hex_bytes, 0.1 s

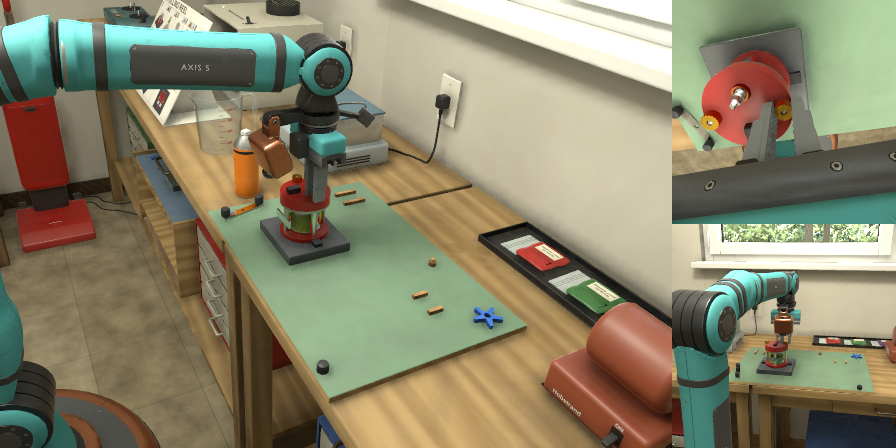R -9 487 907, 0 100 0, 52 0 -85, 16. Camera 621, 3 52 85, 100 -6 0

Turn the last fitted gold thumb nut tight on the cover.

8047FC801800800800B6D
